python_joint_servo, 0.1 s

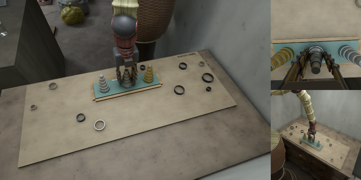R joints -22 30 44 87 0 19 -25, 513 196 66, 0 0 -100, 73 -68 0, 49. Torso joints 415. Camera 887 446 635, -50 -27 -83, -51 86 3
arm.servo_j([-0.383, 0.523, 0.762, 1.518, 0.005, 0.331, -0.442])
arm.gripper.move(0.049)
torso.move(0.415)

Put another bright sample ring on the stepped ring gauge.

arm.servo_j([-0.384, 0.524, 0.763, 1.518, 0.005, 0.331, -0.442])
arm.gripper.move(0.060)
